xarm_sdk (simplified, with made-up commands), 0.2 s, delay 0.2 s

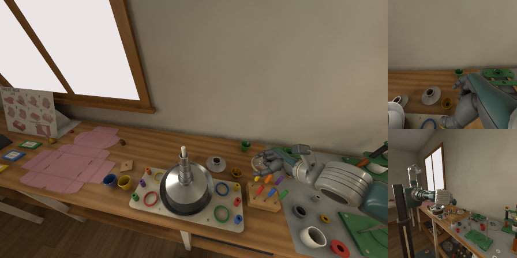R 461 -151 184, 7 65 -76, 98 -19 -7, 47, tips 15 4 124, 15 89 126, 6 43 74, -10 40 66, -22 39 60. Base. Camera 134 15 607, 73 18 -66, 23 -97 0
arm.set_servo_cartesian([460.7, -150.5, 184.0, -175.0, -40.3, 76.0])
arm.set_gripper_position(420)
arm.move_thumb(15.0, 3.8, 124.5)
arm.move_index(15.1, 89.2, 125.5)
arm.move_middle(6.2, 43.4, 74.2)
arm.move_ring(-10.0, 40.1, 65.7)
arm.move_little(-21.6, 39.0, 59.9)
base.move(0.0, 0.0, 0.0)

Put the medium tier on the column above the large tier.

arm.set_servo_cartesian([493.1, -238.3, 175.7, -174.5, -38.2, 58.1])
arm.set_gripper_position(424)
arm.move_thumb(15.1, 3.6, 124.5)
arm.move_index(15.2, 89.4, 125.5)
arm.move_middle(6.2, 43.5, 74.4)
arm.move_ring(-10.0, 40.1, 65.5)
arm.move_little(-21.4, 39.0, 59.9)
